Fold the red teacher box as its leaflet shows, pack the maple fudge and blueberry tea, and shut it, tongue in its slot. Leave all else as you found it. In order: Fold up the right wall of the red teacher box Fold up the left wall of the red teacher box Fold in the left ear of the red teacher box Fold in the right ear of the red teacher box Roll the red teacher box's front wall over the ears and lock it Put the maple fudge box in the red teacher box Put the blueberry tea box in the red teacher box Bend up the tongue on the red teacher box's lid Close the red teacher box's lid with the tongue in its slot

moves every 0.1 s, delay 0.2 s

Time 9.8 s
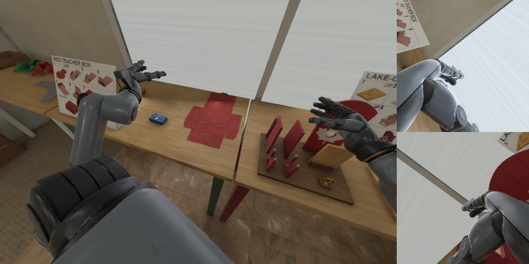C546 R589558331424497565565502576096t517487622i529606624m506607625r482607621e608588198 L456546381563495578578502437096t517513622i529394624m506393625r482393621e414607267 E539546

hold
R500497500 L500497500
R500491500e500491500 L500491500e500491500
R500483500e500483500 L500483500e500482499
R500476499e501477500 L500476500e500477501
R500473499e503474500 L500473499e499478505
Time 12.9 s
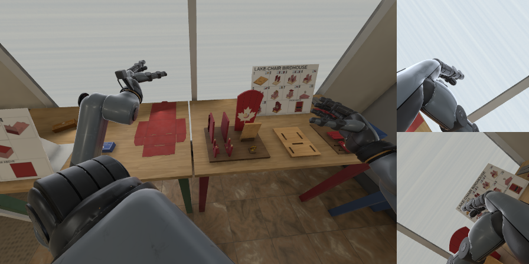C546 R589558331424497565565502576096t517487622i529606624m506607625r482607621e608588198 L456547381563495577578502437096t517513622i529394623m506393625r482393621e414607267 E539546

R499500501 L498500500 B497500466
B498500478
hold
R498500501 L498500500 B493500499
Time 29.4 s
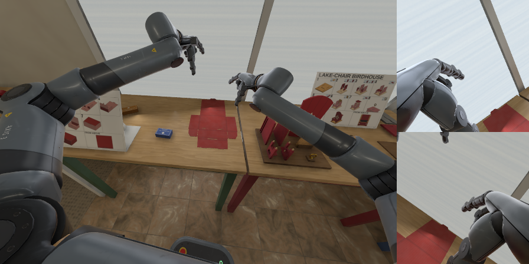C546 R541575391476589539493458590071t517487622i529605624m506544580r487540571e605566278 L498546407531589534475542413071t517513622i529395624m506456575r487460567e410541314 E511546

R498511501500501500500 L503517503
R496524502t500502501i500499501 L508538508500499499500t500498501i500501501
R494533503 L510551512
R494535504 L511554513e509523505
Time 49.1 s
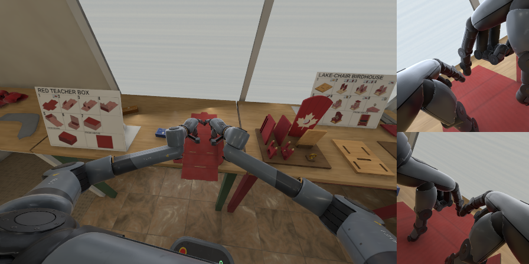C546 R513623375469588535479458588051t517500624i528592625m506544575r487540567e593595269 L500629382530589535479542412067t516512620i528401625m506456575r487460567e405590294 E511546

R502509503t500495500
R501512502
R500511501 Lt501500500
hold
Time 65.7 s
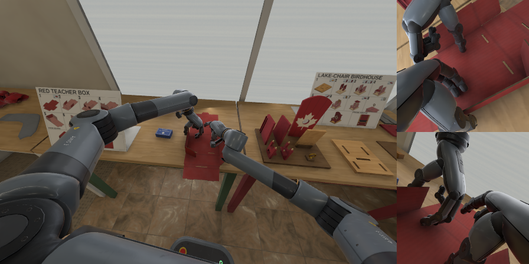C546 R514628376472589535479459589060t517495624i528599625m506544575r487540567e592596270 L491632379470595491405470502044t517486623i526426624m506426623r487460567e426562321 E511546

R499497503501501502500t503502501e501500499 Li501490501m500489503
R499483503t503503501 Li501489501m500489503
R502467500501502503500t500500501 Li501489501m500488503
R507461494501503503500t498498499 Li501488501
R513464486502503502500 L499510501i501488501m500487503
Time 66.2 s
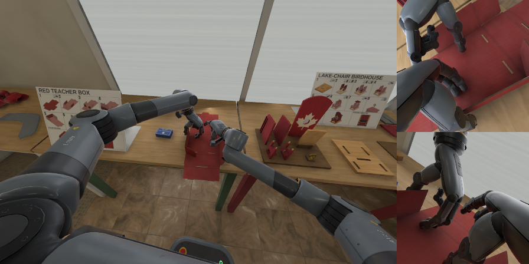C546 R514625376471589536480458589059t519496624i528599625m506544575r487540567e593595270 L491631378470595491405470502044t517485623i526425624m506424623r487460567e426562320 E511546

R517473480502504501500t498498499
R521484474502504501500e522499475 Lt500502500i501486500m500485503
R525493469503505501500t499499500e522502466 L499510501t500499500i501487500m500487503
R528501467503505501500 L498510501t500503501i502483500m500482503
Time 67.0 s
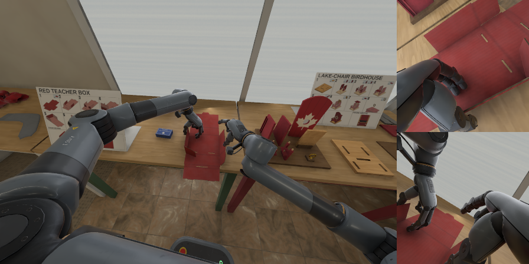C546 R530607355472584546493450587062t517493623i528599625m506544575r487540567e608594249 L490631379470595491405470502051t517487624i527419625m506421624r487460567e426562321 E511546

R500542484502500501500 Li501491500
R493533489501500501500e485518478 Li501493500
R483517497e487513497 Lt500498500i501494499m500493501
R476506503 Lt500493500i500501500m500501500r500500499
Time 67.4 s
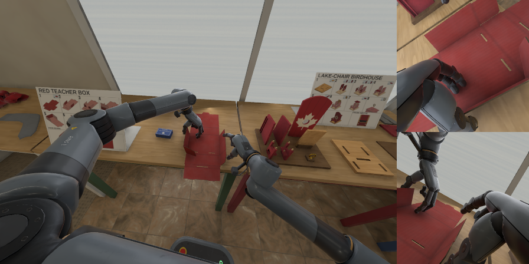C546 R534621346471582550496447585061t517493623i528599625m506544575r487540567e605602233 L490631379471595491404471502057t517488623i527413625m506417625r487460567e426562320 E511546

R474503505 Lt501488499i500504500m500505499r500500497
R475502508 Lt501487499i500505500m500505499
R477502513 Lt500495500i500501501m500502500r500500497
R480501518 Lt500497500i500502500m500504500r500500497
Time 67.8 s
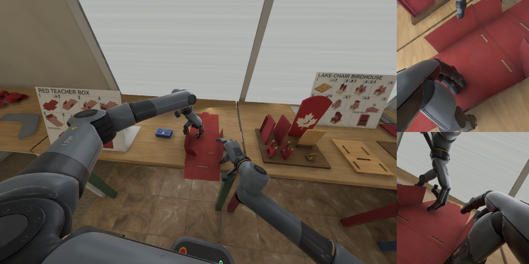C546 R524624345471581550496447585061t516493623i528599625m506544575r487540567e599607234 L490631379471595491404471502048t517483623i527417624m506420624r487460566e426562320 E511546

R483501523t501501500 L494510500t500499500
R489501525e491499523 Lt500499500r500500497
R496501526t502501501 L493510500t500501500r500499499
R503500526 Lr500499500
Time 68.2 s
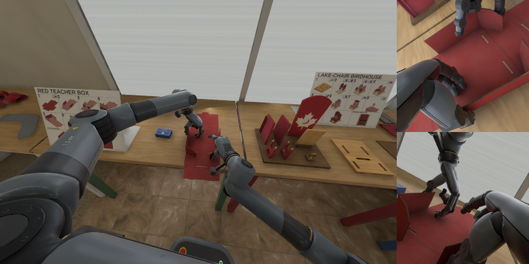C546 R516625352471582550496447585062t516493623i528599625m506544575r487540567e592610242 L491631379471595491404471502039t517478623i527419624m506425624r487460562e426562320 E511546

R508500526 L494510500m500500501r500500502
R502500518t501502501 Lt500508501i500500501m500493501r500500503
R488499505
R481499490 L495510500t500507500r500500502
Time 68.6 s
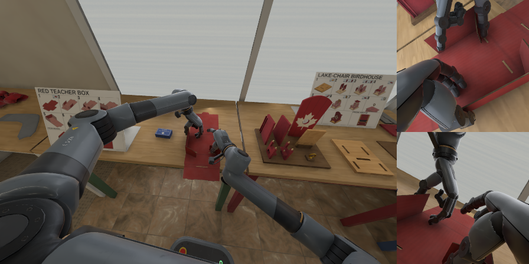C546 R516625362471582550496447585063t518492624i528599625m506544575r487540567e590609251 L490631379471595491404471502040t517479623i527419624m506425624r487459561e426562320 E511546

R482499477t499501500e496507488
R489495469t499500500e504505482 Lt500502500r500501502
R497487465e510502479
R506487468497497502500e520494481
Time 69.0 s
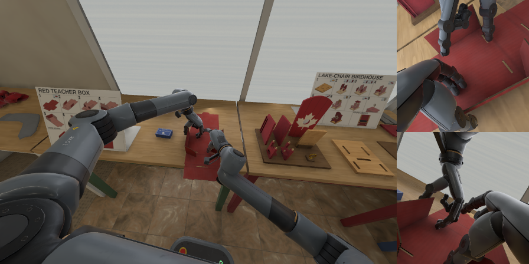C546 R511624358470582550496447585061t518494624i528599625m506544575r487540567e588610250 L491631379471595491404471502050t517486624i527418624m506422624r487459564e426562320 E511546

R515494474492493504500e533483486
R520501480488489506500
R521503481487488507500
R515501486490492506500
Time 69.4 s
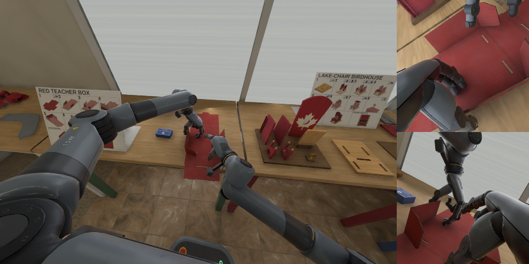C546 R513619344466583545494451587061t517494624i528599625m506544575r487540567e596608242 L491631379471595491404471502051t517488624i527418624m506422624r487460565e426562320 E511546

R506500494495496503500 Lt500492500i500501501m500503501
hold
Li500501500
Lm500501500
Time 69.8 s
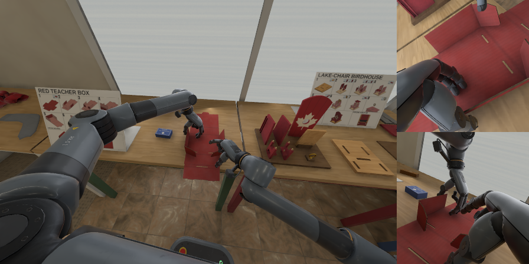C546 R518619337455584529486462591061t517494624i528599625m506544575r487540567e608598239 L491631379471595491404471502050t517487624i527419624m506422624r487460565e426562320 E511546

R500501502
R500501502
R500502504
R499503504
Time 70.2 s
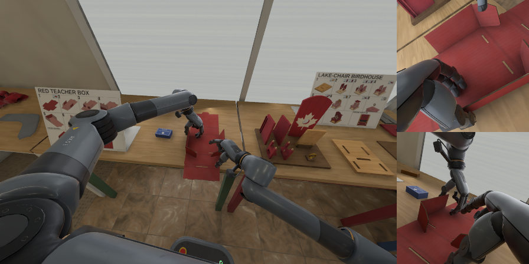C546 R518619337455584528486462591061t517494624i528599625m506544575r487540567e608598239 L491631379471595491404471502042t517480624i527420624m506425624r487460565e426562320 E511546

Lt500507500i500499501m500493500
Lt500500499i500500501m500499500
Lt500507500i500499501m500494501
R500501502 L494510500m500495501
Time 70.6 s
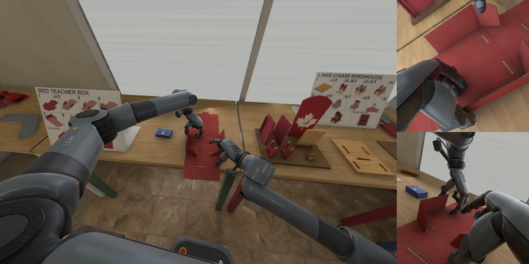C546 R518620338455584528486462591061t517494624i528599625m506544575r487540567e608598240 L491631379471595491404471502043t517481624i527420624m506425624r487460565e426562320 E511546

hold
Rt500498499i500502500m500501511
Rt500496499i500505499m500513533
Rt500494498i501506498m500544546
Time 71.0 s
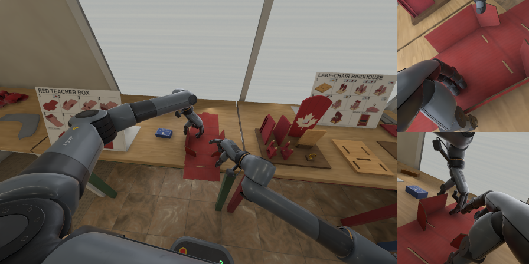C546 R518620338455584528486462591061t517494624i528599625m506544575r487540567e608598240 L491631379471595491404471502051t517487624i527419624m506422624r487460565e426562320 E511546

Rm500558537
Rt500497499i500503499m500544517
Rm500527502
Rm500511499
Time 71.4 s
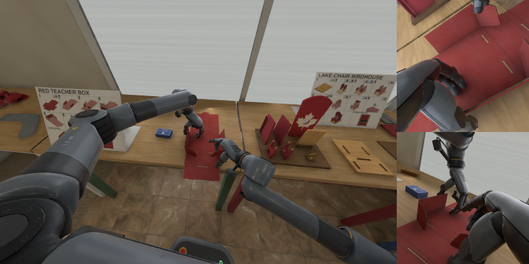C546 R518620338455584528486462591087t517489622i529605623m506579622r487540567e608598240 L491631379471595491404471502051t517488624i527419625m506422624r487460565e426562320 E511546

hold
hold
Rm500501500
hold
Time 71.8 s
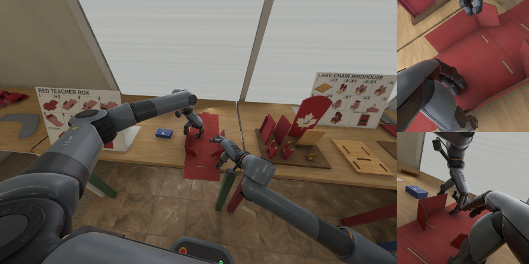C546 R518620338455584528486462591096t517487622i529606623m506607624r487540567e608598240 L491631379471595491404471502051t517488624i527419625m506422624r487460565e426562320 E511546

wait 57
R508500489495500502500t500502501i500498501m500498500
R516500476490499503500t500504501i500496501m500495500
R519500471489499504500
R519501472489499505500t500502500i499495501
R518504473489499505500t500502501i500498501
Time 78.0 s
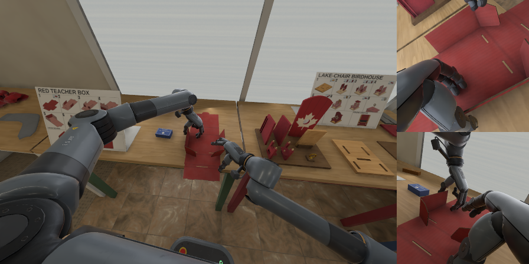C546 R522620332452585522486468594096t517488622i529605624m506605624r487540567e612593236 L491631379471595491404471502052t517488624i527418625m506422624r487460565e426562320 E511546

R518507474489499505500t500507502i500495501m500497500r500500499
R517512475489499505500t500502501i500497500r500500499
R517515477489499505500t500503500i500496499m500494500r500500499
R517517478488500505500i500497499m500495500r500500501
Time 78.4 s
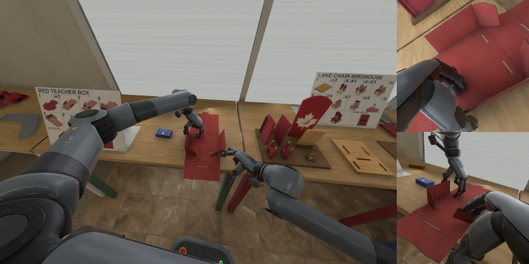C546 R529621319446584509487482598092t517492623i528600625m506602624r487540567e621581226 L491631379471595491404471502052t517488624i527419625m506422624r487460565e426562320 E511546

R515519479488500505500t500502499i500498500r500500501
R507526483489500506500t500502500i500497500m500498500
R499532488489500508500t500508501i500495501m500495500r500500498
R493533494491500507500t500502500i500500501m500499500r500500499
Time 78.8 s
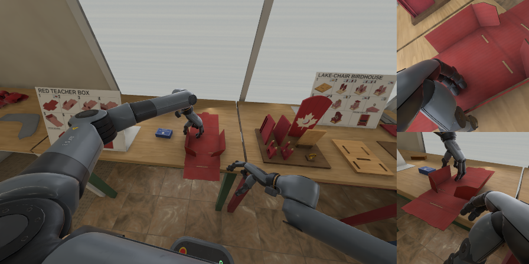C546 R536628308439579495488497599083t517496624i528595624m506596624r487540567e625568221 L491631379471595491404471502052t517488624i527419625m506422624r487460565e426562320 E511546

R489529499494500505500i500502500m500501500r500500501e495519509
R482519502r500500501e492525506
R475511503499501501500e489529503
R471505504e486532502
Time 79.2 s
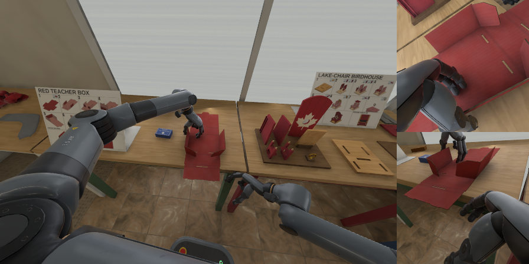C546 R534640304432571486488508599077t517500624i528594625m506594624r487540566e624572223 L491631379471595491404471502052t517488624i527419625m506422624r487460565e426562320 E511546

R471500504500500500500e486529503 Le501499501
R482488504501498500500e494511504
R494474503502497499500e504491506
R499468503503496499500
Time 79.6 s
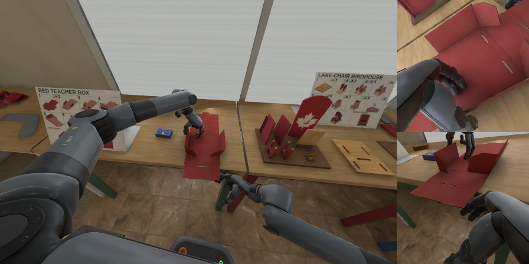C546 R522643305431571485488509599080t517499624i528595625m506595624r487540567e619585225 L491631379471595491404471502052t517488624i527419625m506422624r487460565e426562320 E511546

R500467504504496499500 Lt500492499i500501500m500503500
R500469509505495499500
R501471514506493498500 Lt500492500
R502472519508492498500
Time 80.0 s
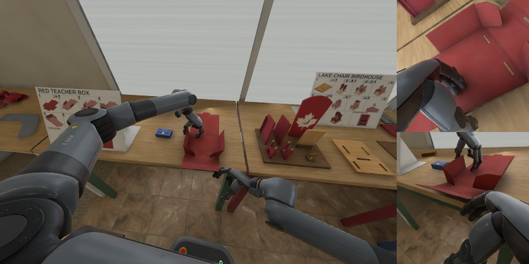C546 R521631306432572485484505599079t517499624i528595625m506595624r487540567e621579227 L490631379471595491404471502052t517489624i527419624m506422624r487460565e426561320 E511546

R502474522509492497500
R501477525511494495500m500502500
R501482528512495494500
R501485530513496493500m500503500
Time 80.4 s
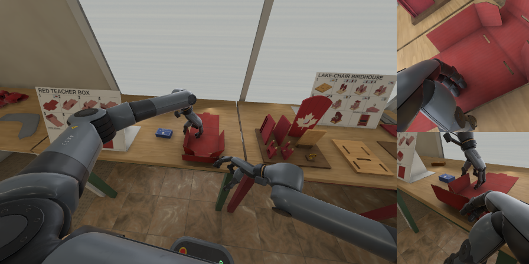C546 R522619312436576487473495596078t517499624i528595625m506593624r487540567e624570234 L490631379472595491404472502049t516486624i527418624m506425624r487460565e426561320 E511546

R501488532512497492500m500503500
R500492534512499492500
R498494532512500492500m500501500
R498497520507500495500m500499500
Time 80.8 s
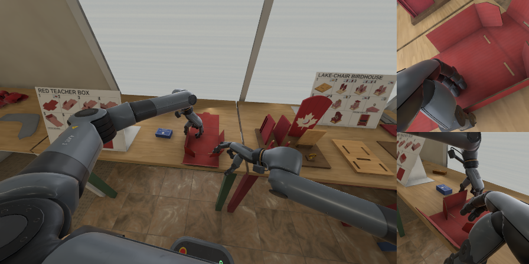C546 R523612324445584498466480592080t517499624i528595625m506595625r487540567e623569242 L491631379471595491404471502043t517482624i527420624m506425624r487460565e426561320 E511546

hold
R500501502
hold
hold
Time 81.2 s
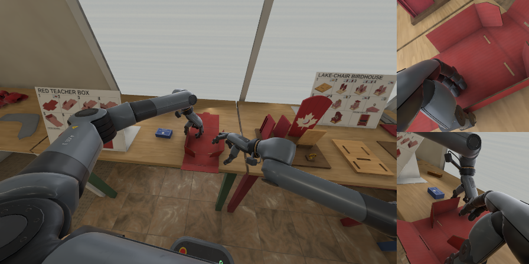C546 R523610333452587507464473589080t517499624i528595625m506596625r487540567e621573247 L491631378471595491404471502043t517482624i527421624m506425624r487460565e426561320 E511546

hold
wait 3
R509504486495503502500 L495508500
R518508471490506504500 L495506500i500499501
R520513465488508505500 L494506500500500502500t500501500m500498501r500500501
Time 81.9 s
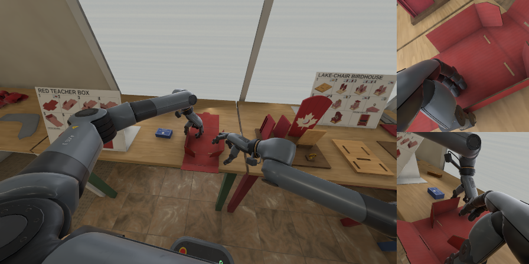C546 R523610332451587506465473590080t517499624i528595625m506595625r487540567e621573247 L491631378471595491404471502043t517482624i527421624m506425624r487460565e426561320 E511546

R517517466488508506500 L493506500500500501500t500503500m500497501
R513522468489508507500 L493506500499500500500t500510500i500495500m500490500
R509527470489509507500 L493506500499500500500t500504500i500502500m500496500
R506531473489509507500 L494506500500500500500t500508500i500497500m500491500
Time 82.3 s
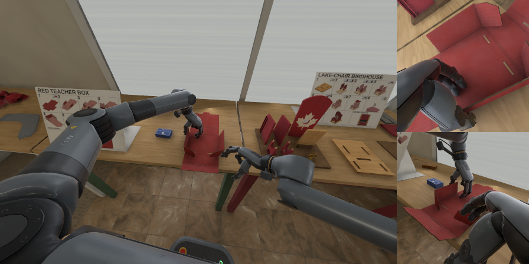C546 R531616317444583498477487596080t517499624i528595625m506595625r487540567e625567232 L490631378472595491404472502046t517483624i527418625m506423625r487460566e425561320 E511546

R504531476490508507500 L495506500500500500500t500502499i500501500m500494500
R500529484492506506500e495512486 L494506500500500500500t500507500i501494500m500488500
R496524494494504505500 L494506500499500500500t500507500i501493500m500486500
R495523499495502504500 L496506500499500500500t500506500i501493500m500486500
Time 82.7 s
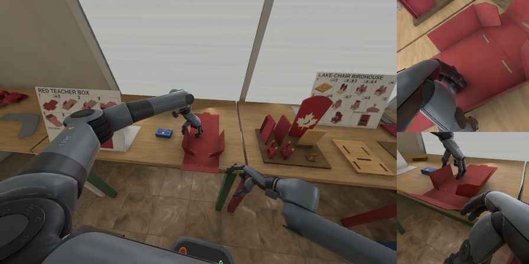C546 R533628305435576494491500600080t517499624i528595625m506595625r487540567e624570219 L489631379474596491403474502057t517490623i527415624m506418624r487460566e424561319 E511546

R495521499496502504500 L498507499i501494500m500487501
R497513500 L499508499m500488501
R500505500 L501509499
L501510499m500489502
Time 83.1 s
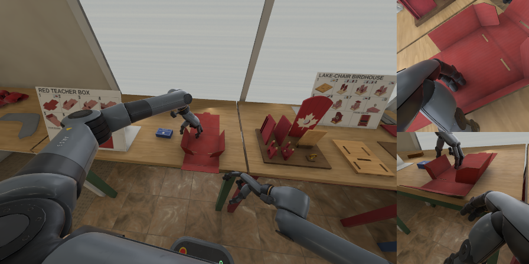C546 R531637304430571492494506600080t517499624i528595625m506595625r487540567e622576218 L488631379475596491403476502069t516496623i528410625m506412623r487460566e423562319 E511546

L501510499m500488502
hold
Lm500487502
Lm500486502
Lm500485502
R501501502 L499510499
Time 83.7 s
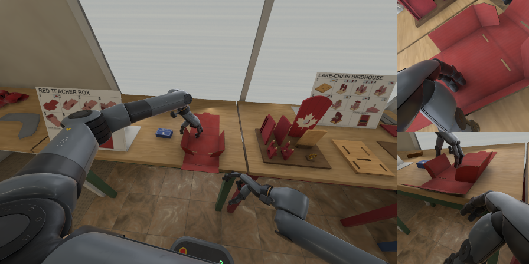C546 R531637304430571492494505600080t517499624i528595625m506595625r487540567e622577218 L488631379476597491403476502069t516496623i528410625m506413624r487460566e423562319 E511546

Lm500484502
R501501502 Lm500483501
R501500502 Li500499500
Lm500482501
Li500501500
R494503503 Lm500481501
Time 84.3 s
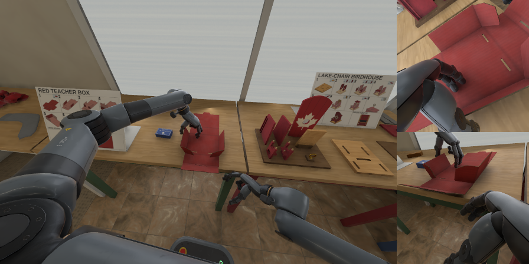C546 R531637304430571492494505600080t517499624i528595625m506595625r487540567e622577218 L488631379476597491403476502070t516496623i528407625m506413624r487460566e422562319 E511546

R483506504
R475508505 Li500501500m500480501
R473508505500501500500 Li500502500m500479501
R479502507
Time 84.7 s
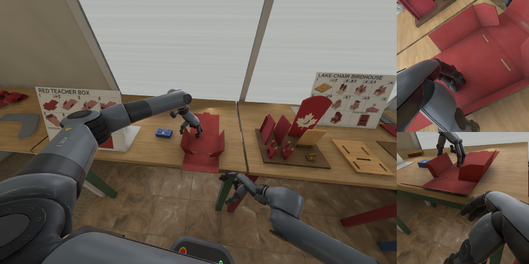C546 R526638305430571492494505600080t517499624i528595625m506595625r487540567e620581218 L488631379476597491403476502070t516496623i528408625m506412624r487460566e422562319 E511546

R491491511
R500483515500499500500 Lm500479500
R503482517500497500500 L501511499m500478500
R503483518502495499500
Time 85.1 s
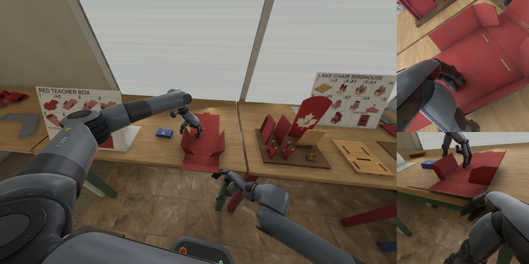C546 R520637308430571493495505600080t517499624i528595625m506595625r487540567e615591221 L488630379476597492403476502069t516496623i528410625m506412625r487460566e422562319 E511546

R504484520503492498500
R503484519503492497500 Lm500477500
R502482517504494497500
R500481515505495497500m500505500
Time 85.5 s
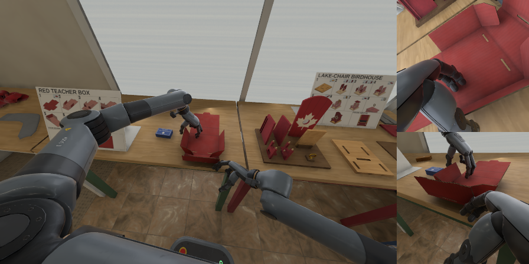C546 R521629315433573489486502599078t517499624i528595625m506591625r487540567e619584231 L488630379476597492403476502069t516496623i528410625m506411625r487460566e422562319 E511546

R500480514505495497500m500505500 Lm500476499
R501481514505495498500m500505500
R502481514505495498500 Lm500476499
R501485517507495496500t500503500i500499500m500499499
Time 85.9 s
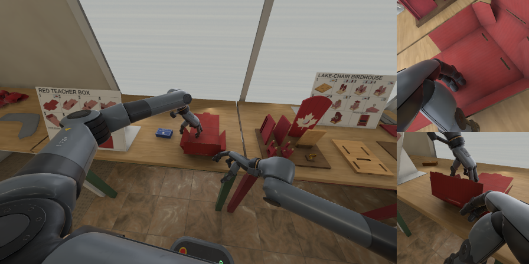C546 R522621320437577490479496598079t517499624i528595625m506594625r487540567e622578237 L488630379476597492403476502070t516496623i528410625m506411625r487460566e422562319 E511546

R500492521510494493500t500508501i500496501m500495500r500500498
R500499524512494492500t500514501i500493501m500492500r500500497
R500502525514494491500t500499500i500499500m500501500r500500501
R501504526514494490500r500500502
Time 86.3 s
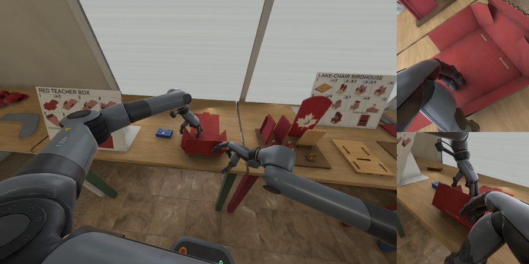C546 R522616327443582495470485594072t517503624i528593625m506591625r487540566e622574243 L488630379476597492403476501070t516496623i528410625m506409624r487460566e422562319 E511546

R501506526514495490500m500506500r500500502
R500506520511496493500m500506500
R500504510505498497500
R500503504501500499500m500505500
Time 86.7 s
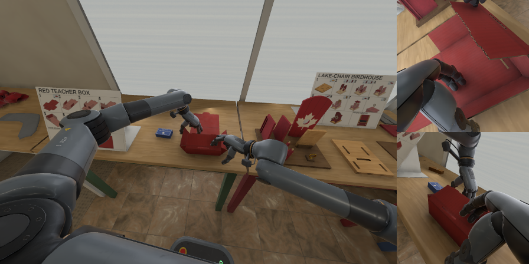C546 R522617337455589509460471587074t517501624i528593625m506591624r487540567e619577250 L488630379476597492403476501070t516496623i528410625m506409624r487460566e422562319 E511546

hold
hold
R501502503
R501502504499498500500
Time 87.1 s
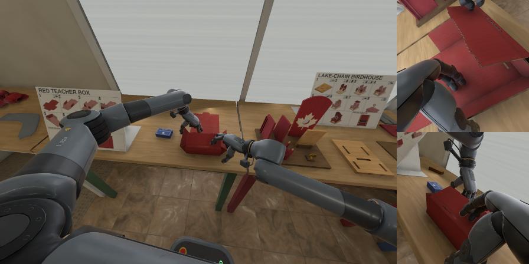C546 R522617339457590511459469586076t517501624i528593625m506594624r487540567e618578251 L488630379476597492403476501070t516496623i528410625m506409624r487460566e422562319 E511546

R503503505500493499500e505479511 Lm500479500
R505503507500489498500t500498500i500502500m500504500e506469516
R506503508500488498500e504464519
R506502508500488498500t500496500i500504500m500505501e501462521
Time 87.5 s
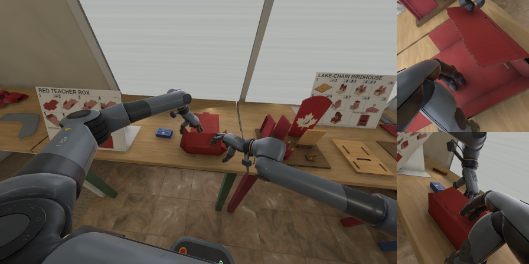C546 R523618339457590509453469582077t517500624i528593625m506595624r487540567e619574253 L488630379476597492403476501070t516496623i528410625m506409624r487460566e422562319 E511546

R506502509500488497500e499462521
R506502509500488497500
R507503510499488498500m500502500
R507503510500487498500
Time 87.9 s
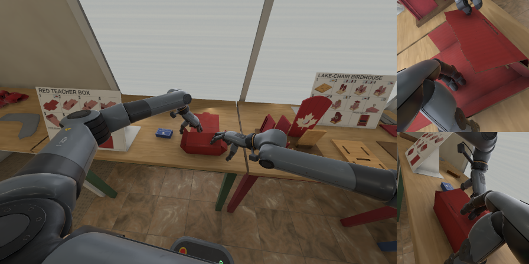C546 R525618342459591503437470572085t517496624i528597625m506599625r487540567e620559261 L488630379476597492403476501070t516497623i528410625m506409625r487460566e422562319 E511546

R506503509501485499500m500500499
R506504509502484500500t500497500i500503500m500504500
R506505510503484501500m500504500 Lm500480500
R505505511503484502500t500497500i500503500
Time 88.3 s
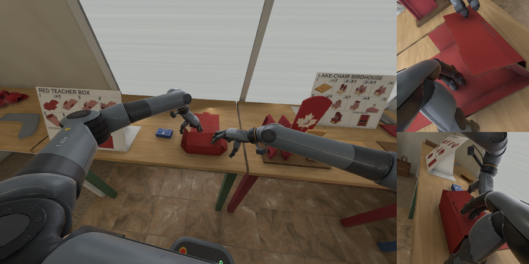C546 R528619344461592497424470557086t517496624i528597625m506600624r487540567e618556266 L488630379476597492403476501071t516497623i528410625m506409625r487460566e422562319 E511546

R504506511503485503500
R502506511504486504500t500502500i500498500m500496500
R500506511505488506500t500506501m500497500r500500499
R499505510504491506500t500514503i500494502m500493501r500500497
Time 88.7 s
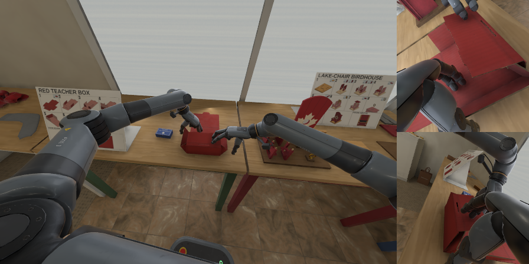C546 R529620348459591493414464536093t517493624i529601625m506604624r487540567e613565270 L488630379476597492403476501070t516497623i528410625m506409625r487460566e422562319 E511546

R498504506502496503500t500524502i499488502m500488501
R497503504501500501500t501523500r500500497 Lt500498500i500501500m500493500
R497502502500502500500t501524498i499488500m500486500r500500497 L502512498498501503500t501494500i500503500m500501500
R497502502500502500500t501517498i500492500r500500497 L504512499498501504500t501486500i499507500m500506500r500500498
